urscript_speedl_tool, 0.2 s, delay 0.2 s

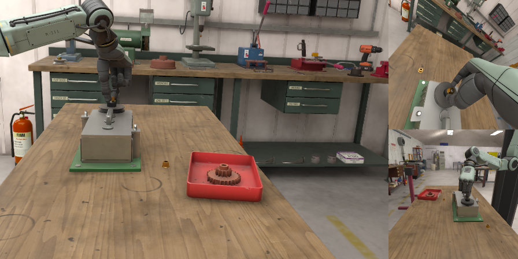R -237 227 1173, 1 100 0, 25 0 97, 13, tips 19 34 148, 21 79 150, 8 53 90, -13 49 80. Base. Camera 364, 1 26 96, 100 -6 0

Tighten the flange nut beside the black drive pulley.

speedl(in_tool([0.001, 0.000, 0.001, 0.02, 0.02, -1.53]), a=5)
rq_move(227)
set_thumb([0.000, 0.000, 0.000])
set_index([0.000, 0.000, 0.000])
set_middle([0.000, 0.000, 0.000])
set_ring([0.000, 0.000, 0.000])
set_base([0.000, 0.000, 0.00])
